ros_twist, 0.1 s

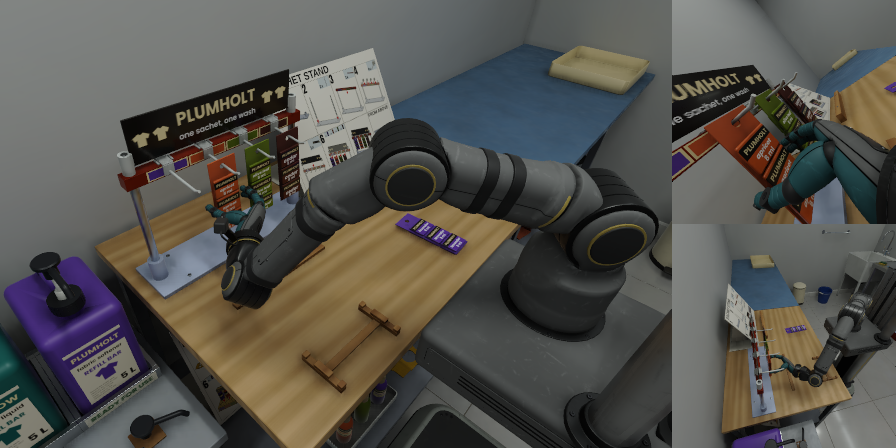R 606 192 156, 100 0 -1, 0 -100 0, 66, tips 12 0 104, 18 78 105, 3 79 105. Base. Camera 35 549 628, 50 -60 -63, -74 -67 4

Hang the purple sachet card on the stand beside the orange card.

twist: {linear: {x: -0.073, y: 0.004, z: 0.007}, angular: {x: 0.00, y: 0.00, z: 0.00}}
gripper: {position: 0.066}
thumb: {thumb_x: 0.000, thumb_y: 0.000, thumb_z: 0.000}
index: {index_x: 0.000, index_y: 0.000, index_z: 0.000}
middle: {middle_x: 0.000, middle_y: 0.000, middle_z: 0.000}
cmd_vel: {linear: {x: 0.000, y: 0.000}, angular: {z: 0.00}}
